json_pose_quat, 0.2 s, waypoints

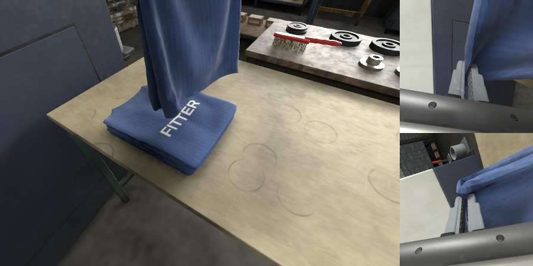R 650 -77 1237, 58 62 -53, -36 -39 -85, 7. L 500 61 1236, 58 62 -53, -37 -38 -85, 7. Base. Head 0 49. Camera 119 0 1256, 66 0 -75, 0 -100 0
{"right": {"position": [0.650, -0.077, 1.237], "rotation": [0.453, -0.814, 0.319, -0.176], "gripper": 0.007}, "left": {"position": [0.500, 0.061, 1.236], "rotation": [0.451, -0.813, 0.322, -0.176], "gripper": 0.007}, "base": [0.000, 0.000, 0.000], "head": [0.000, 0.850]}

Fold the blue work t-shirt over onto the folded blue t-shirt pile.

{"right": {"position": [0.649, -0.077, 1.237], "rotation": [0.453, -0.813, 0.319, -0.177]}, "left": {"position": [0.499, 0.061, 1.237], "rotation": [0.452, -0.813, 0.321, -0.176], "gripper": 0.006}, "base": [0.000, 0.000, 0.112]}
